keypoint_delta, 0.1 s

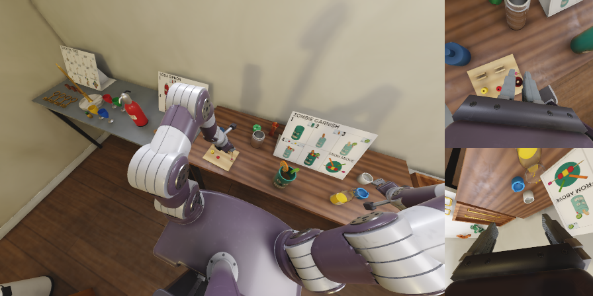R 668 603 166, 59 75 31, -47 1 88, 93. L 48 687 438, 42 88 23, 48 0 -88, 19. Base. Camera 856, 0 84 54, 100 0 0

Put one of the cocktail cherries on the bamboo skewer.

R500500500500500500500500500 L505500503498500504503500496 B500500500
